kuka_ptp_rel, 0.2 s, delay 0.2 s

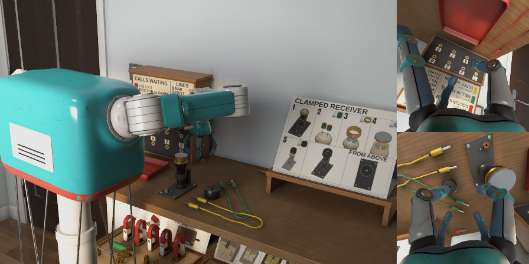R joints 83 34 -83 81 -89 78 -148, 502 -107 169, 0 1 -100, 86 51 1, 66, tips 0 -40 124, 40 0 123, 0 40 123, -40 0 123. L joints 42 62 -49 130 -147 80 -127, 473 256 204, 66 -3 -75, -71 31 -64, 36, tips 0 25 123, 95 0 110, 0 -25 123, -95 0 110. Torso joints 578. Base. Camera -809 -1093 800, 76 57 -32, 61 -79 1

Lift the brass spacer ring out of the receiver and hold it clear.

R: PTP_REL {A1 0.57, A2 -4.51, A3 -0.08, A4 -3.32, A5 -0.12, A6 0.13, A7 -6.01}
R: GRIP(66.3)
L: GRIP(36.5)
